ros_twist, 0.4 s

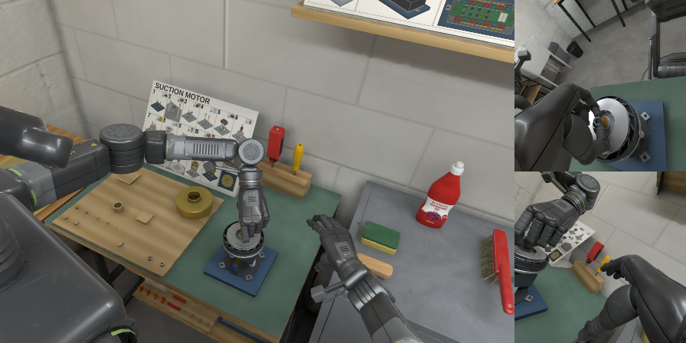R 554 -190 152, 34 55 -76, 50 58 64, 96, tips 15 -12 123, 21 106 124, 4 106 125, -13 107 122, -28 104 102. L 478 -23 128, 0 1 -100, 69 72 0, 5, tips 17 -32 106, 19 -59 108, 6 -45 62, -10 -43 56, -22 -42 50. Base. Camera -24 -387 868, 63 43 -64, 61 -79 7

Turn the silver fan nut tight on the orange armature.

right_twist: {linear: {x: 0.000, y: 0.001, z: 0.000}, angular: {x: 0.00, y: 0.00, z: 0.00}}
right_gripper: {position: 0.096}
right_thumb: {thumb_x: 0.000, thumb_y: 0.000, thumb_z: 0.000}
right_index: {index_x: 0.000, index_y: 0.000, index_z: 0.000}
right_middle: {middle_x: 0.000, middle_y: 0.000, middle_z: 0.000}
right_ring: {ring_x: 0.000, ring_y: 0.000, ring_z: 0.000}
right_little: {little_x: 0.000, little_y: 0.000, little_z: 0.000}
left_twist: {linear: {x: 0.003, y: 0.005, z: 0.001}, angular: {x: -0.01, y: -0.01, z: 1.76}}
left_gripper: {position: 0.011}
left_thumb: {thumb_x: 0.003, thumb_y: 0.004, thumb_z: 0.000}
left_index: {index_x: -0.003, index_y: -0.012, index_z: 0.000}
left_middle: {middle_x: 0.000, middle_y: 0.003, middle_z: 0.015}
left_ring: {ring_x: 0.000, ring_y: 0.004, ring_z: 0.014}
left_little: {little_x: -0.001, little_y: 0.006, little_z: 0.011}
cmd_vel: {linear: {x: 0.000, y: 0.000}, angular: {z: 0.000}}
